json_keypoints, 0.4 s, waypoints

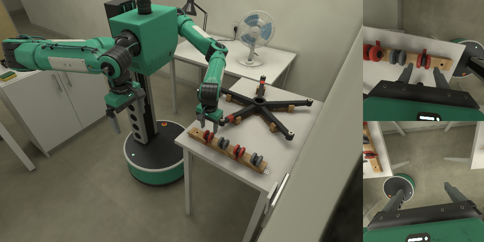R 423 -558 344, 0 0 -100, 0 -100 0, 110. L 570 -245 122, 0 6 -100, -100 10 0, 55. Base. Camera 884 -923 820, -43 62 -66, 84 54 -4
{"right": {"points": [422.9, -557.7, 464.0, 422.6, -492.5, 344.1, 422.6, -622.5, 343.9]}, "left": {"points": [569.5, -252.2, 241.9, 532.5, -241.8, 122.1, 607.6, -249.2, 122.0]}, "base": [0.0, 0.0, 0.000]}

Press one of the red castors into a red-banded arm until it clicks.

{"right": {"points": [423.1, -558.2, 463.7, 422.9, -492.9, 343.9, 422.9, -622.9, 343.6]}, "left": {"points": [570.5, -252.5, 215.8, 533.7, -239.8, 96.2, 608.8, -247.2, 96.1]}}
